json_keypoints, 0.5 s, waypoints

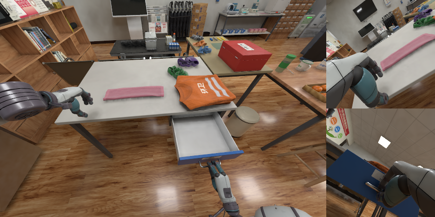R 367 -299 653, 87 0 -49, 49 -1 87, 0, tips 21 48 152, 29 63 153, 6 63 153. L 623 338 942, 17 0 -99, -99 0 -17, 53, tips 22 -21 153, 30 -94 155, 6 -94 154. Base. Head -6 49. Camera 227 -9 1350, 65 -6 -75, -10 -100 0
{"right": {"points": [262.4, -298.2, 712.1, 361.8, -298.6, 644.2, 371.7, -298.7, 661.6], "thumb": [21.2, 48.3, 151.8], "index": [29.3, 63.4, 152.8], "middle": [5.9, 62.9, 153.1]}, "left": {"points": [603.5, 338.0, 1060.1, 587.6, 338.1, 935.8, 659.2, 337.8, 947.8], "thumb": [21.6, -21.4, 153.1], "index": [29.9, -94.3, 154.6], "middle": [5.9, -94.4, 154.2]}, "base": [0.0, 0.0, 0.000], "head": [-0.098, 0.851]}

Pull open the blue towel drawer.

{"right": {"points": [260.6, -296.3, 714.2, 360.0, -296.5, 646.2, 369.9, -296.4, 663.6], "thumb": [24.2, 71.3, 142.8], "index": [29.5, 51.9, 147.4], "middle": [5.9, 57.7, 150.0]}, "left": {"points": [602.1, 339.0, 1060.7, 586.5, 338.9, 936.3, 657.9, 338.7, 948.4], "thumb": [21.2, -20.6, 153.4], "index": [29.5, -94.3, 154.7]}, "base": [-0.4, 0.2, -0.001], "head": [-0.099, 0.852]}
